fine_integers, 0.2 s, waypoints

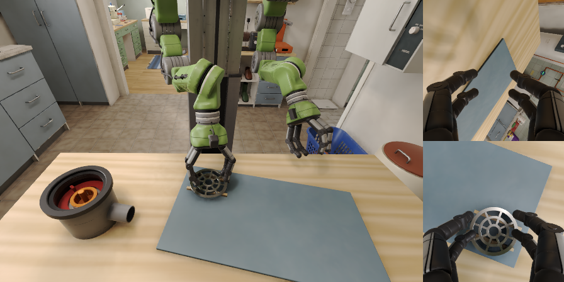R 518 -112 70, 37 1 -93, 4 -100 0, 63, tips 18 -40 147, 18 39 146, -18 40 146, -18 -39 146. L 486 201 101, 71 14 -69, 60 38 70, 52, tips 18 34 146, 18 -34 146, -18 -34 146, -18 35 146. Base. Camera 866 -178 468, -78 14 -61, 16 99 3
51840,-11236,6994,-30815,-573,-5930,6278,1833,-3955,14679,1842,3923,14625,-1842,3951,14649,-1842,-3942,14632,48620,20129,10130,13007,20776,7243,5212,1796,3428,14645,1842,-3385,14620,-1842,-3398,14609,-1842,3491,14632,0,0,0

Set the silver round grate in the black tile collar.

51848,-11207,5532,-30809,-589,-6051,6367,1833,-3981,14682,1842,4018,14638,-1842,4007,14668,-1842,-3977,14610,48609,20136,10135,13007,20776,7245,5234,1796,3481,14641,1842,-3415,14625,-1842,-3336,14606,-1842,3472,14633,-10,-1,0
